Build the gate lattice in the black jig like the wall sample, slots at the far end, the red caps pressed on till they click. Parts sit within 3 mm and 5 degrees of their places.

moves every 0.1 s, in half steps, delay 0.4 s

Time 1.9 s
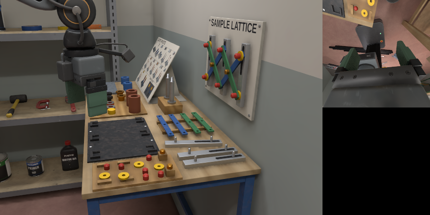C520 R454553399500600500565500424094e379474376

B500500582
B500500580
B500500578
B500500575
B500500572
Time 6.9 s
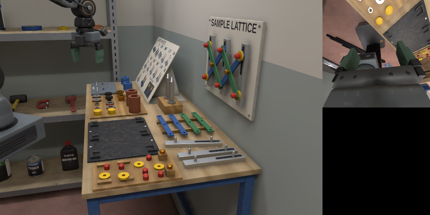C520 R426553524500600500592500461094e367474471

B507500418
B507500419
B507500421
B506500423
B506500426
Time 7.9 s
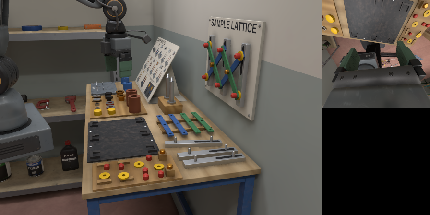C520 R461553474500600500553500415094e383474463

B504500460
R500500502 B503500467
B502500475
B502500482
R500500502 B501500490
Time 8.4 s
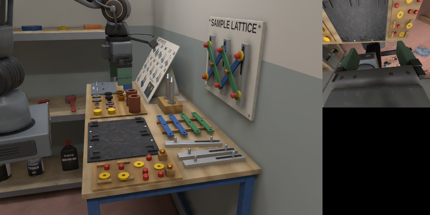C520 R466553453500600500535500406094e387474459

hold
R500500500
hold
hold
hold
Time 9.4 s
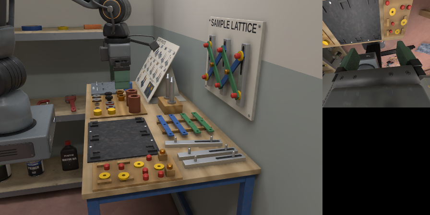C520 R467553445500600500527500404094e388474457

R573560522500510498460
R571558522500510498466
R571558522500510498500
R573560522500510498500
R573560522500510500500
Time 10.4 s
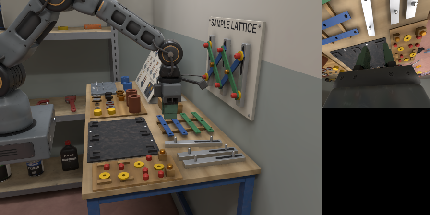C520 R504584457499600500512500401034e428493458

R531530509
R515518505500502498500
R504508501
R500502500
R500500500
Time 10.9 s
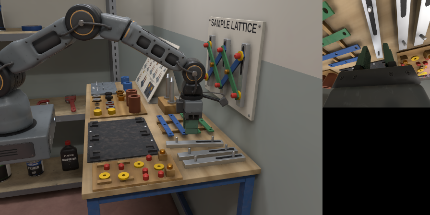C520 R520597462500600500506500400034e443512460

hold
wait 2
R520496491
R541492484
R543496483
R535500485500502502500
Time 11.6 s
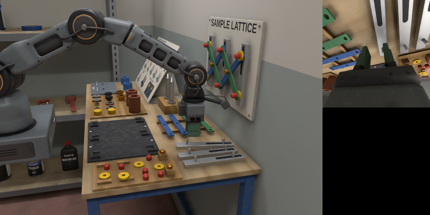C520 R521599462501600500505500400034e444515460

R520502491
R507506497
hold
hold
hold
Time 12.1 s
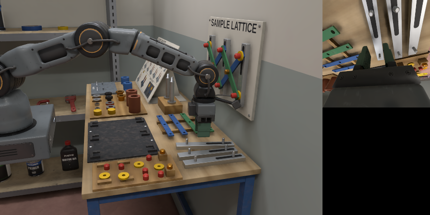C520 R530598459500600500505500400034e449526459

hold
hold
R500524500
R498546502500500498500
R498546502
R500534500
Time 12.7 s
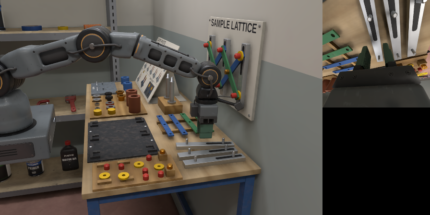C520 R531599458500600500504500400034e449527458

R500522500
R500510500
R500502500
hold
hold
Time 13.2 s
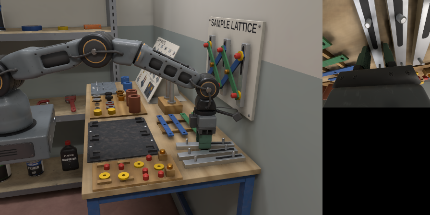C520 R530609459500600500504500400034e450531458

R500500500500500500466
hold
hold
hold
hold
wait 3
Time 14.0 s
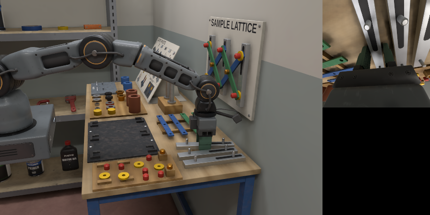C520 R531609459501600500504500400034e451532458

R500472500
R496444501
R475432514500498500500
R453440529
R430460543500496502500
R413484550500494502500
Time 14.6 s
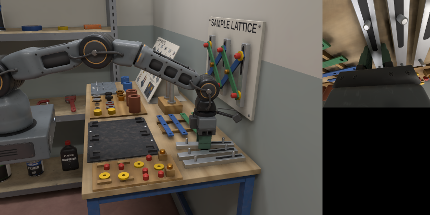C520 R531607459500600500504500400025e450531458

R406498555500494502500
R406498555500494502500
R408498554499494504500
R408500554499492504500
R408500556500492502500
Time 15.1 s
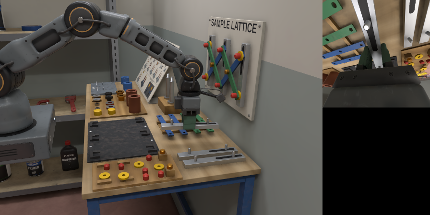C520 R516595467500600500508500400025e440508463

R408498556500492502500
R408498556502492502500
R408500556501494504500
R408500556499494504500
R410504554500494502500
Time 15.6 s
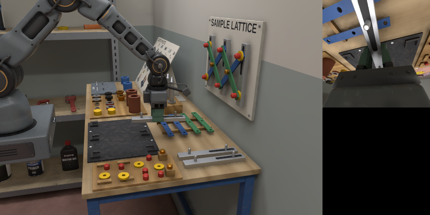C520 R490595483499600499514499401025e426493470

R415516551500494502500
R423528546502494502500
R448532532
R471530517
R489522508
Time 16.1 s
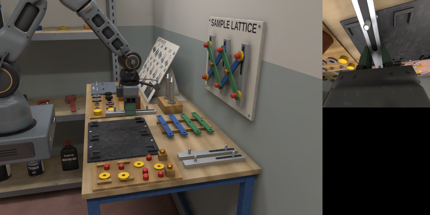C520 R464596498497600499520499402025e413484475

R498512502
hold
hold
hold
hold
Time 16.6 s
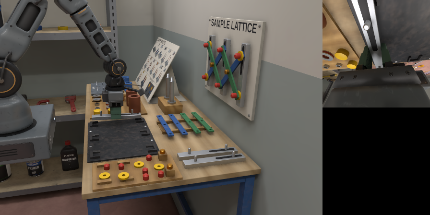C520 R451604506496600499523500403025e411485481

hold
R500500500
R498504500
R498508498
R500508498
R500508500
R502504500
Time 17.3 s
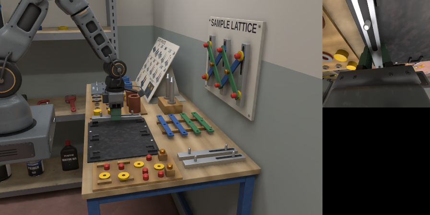C520 R451604506496600500523500403025e412485481

R504502501
R504504501501500496500
R500506500501500492500
R500506500
R498504500500500498500
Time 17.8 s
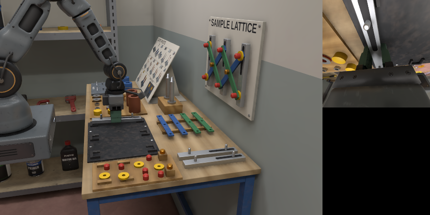C520 R451607505496600499523500403025e413487482

hold
R500500500
hold
hold
R500500500500500500510
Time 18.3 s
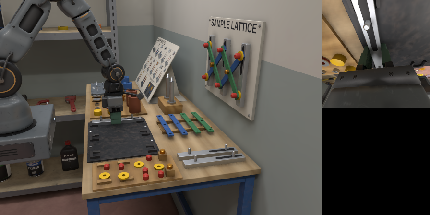C520 R451608505500600500523500403025e413487482

R500500500500500500508
hold
hold
hold
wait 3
R500474500
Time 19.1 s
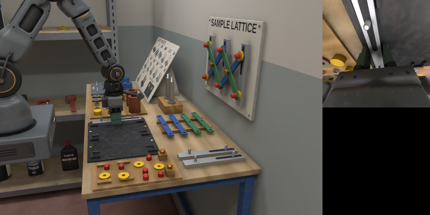C520 R451608505500600500523500403033e413487482

R503448496
R519442483
R544448467
R565468452
R575490441
R579500440
R579500440
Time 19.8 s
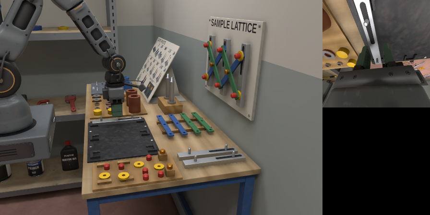C520 R455598503500600500523500403033e408483478

R579500438500502500500
R579502438
R579502438
R579500440
R579500440
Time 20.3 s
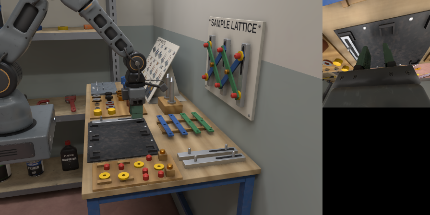C520 R475595487500600501523501403033e416486471

R579502438
R579502438498502500500
R579500440
R579500440500502498500
R579502440
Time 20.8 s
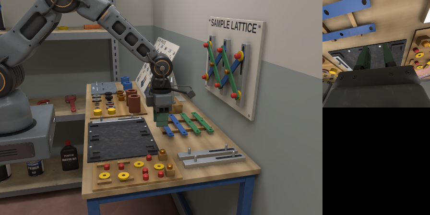C520 R497595470500600501522501402033e428494464

R574506443
R569510449
R551514460
R533516475
R516512488
